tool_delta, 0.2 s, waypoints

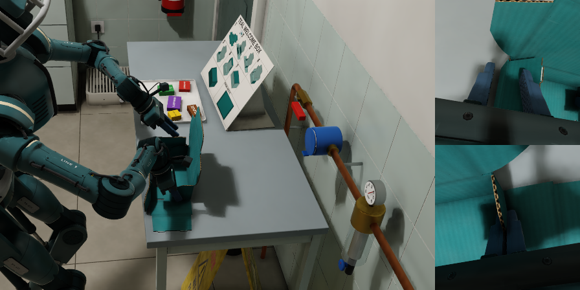R -37 1151 1242, 39 92 7, 16 0 -99, 2. L -63 1054 1451, 70 72 2, 12 -9 -99, 35. Base. Camera 1948, 5 60 80, 100 -7 0

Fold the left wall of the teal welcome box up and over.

R492500512501497499498 L495511508505502506519 B500500500
